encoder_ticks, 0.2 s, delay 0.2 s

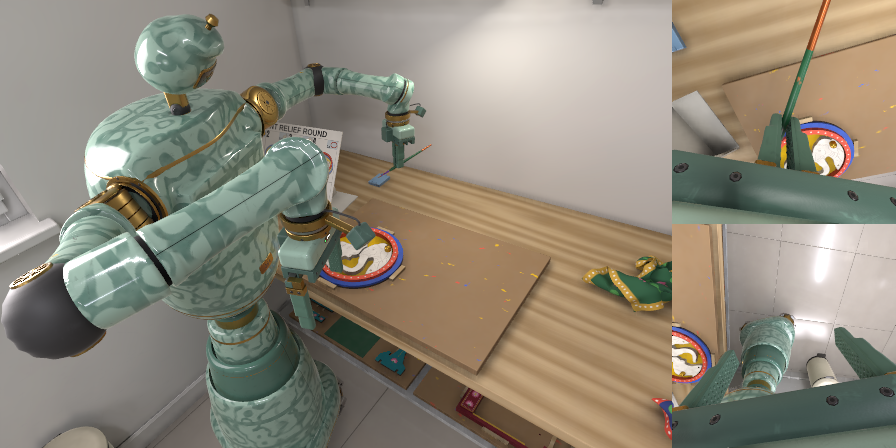R joints 121 51 -98 114 -110 116 -157, 416 -228 1146, 0 0 -100, 0 -100 0, 110. L joints 34 85 -30 111 123 -107 98, 371 449 998, -2 -7 -100, 65 -76 4, 8. Torso joints 356. Base. Camera 648 -634 1597, -35 74 -58, 93 34 -13
3419,2634,937,3343,793,3368,267,110,2432,3019,1704,3316,3452,825,3169,8,356,0,0,2048

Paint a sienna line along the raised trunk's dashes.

3417,2634,937,3345,793,3366,269,110,2563,2916,1654,3402,3482,651,3292,0,358,0,0,2048
